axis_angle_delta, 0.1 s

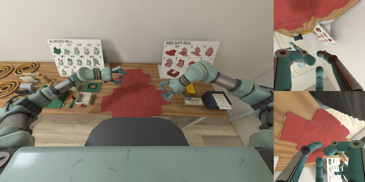R 409 -170 120, 0 47 -88, -17 87 46, 9, tips 0 0 146, 17 9 109, -16 9 109. L 539 80 185, 34 -90 -27, 89 40 -21, 9, tips 0 0 147, 16 -9 109, -17 -9 109. Base. Head 0 55. Camera 98 0 617, 57 0 -82, 0 -100 0

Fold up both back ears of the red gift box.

right position: 0.0 0.0 0.0; gripper: 0.9; thumb: 0.0 0.0 0.0; index: 0.0 0.0 0.0; middle: 0.0 0.0 0.0
left position: -2.0 1.4 -2.0; rotation: 0.41 0.88 -0.24 14.8; gripper: 1.0; thumb: 0.0 0.0 0.0; index: 0.0 0.0 0.0; middle: 0.0 0.0 0.0
base: 0.0 0.0 0.0
